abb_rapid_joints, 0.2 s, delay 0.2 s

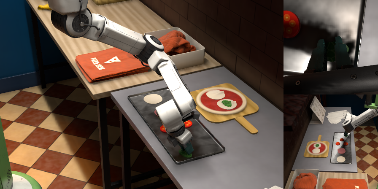R joints -38 59 109 104 -31 -91 68, 737 -92 22, 35 26 -90, 59 -81 0, 20. Torso joints 520. Base. Camera 566 -1520 1128, 0 86 -52, 100 -1 -1
MoveAbsJ [-37.9,59.0,109.0,104.0,-30.7,-91.3,68.2], vmax, fine, tool0;
g_MoveTo 20.0;
Set_torso [520.0];
Set_base [0.0,0.0,0.0];

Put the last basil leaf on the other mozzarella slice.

MoveAbsJ [-37.8,58.8,109.2,103.6,-30.5,-90.9,68.2], vmax, fine, tool0;
g_MoveTo 4.2;
Set_base [0.1,0.1,0.0];
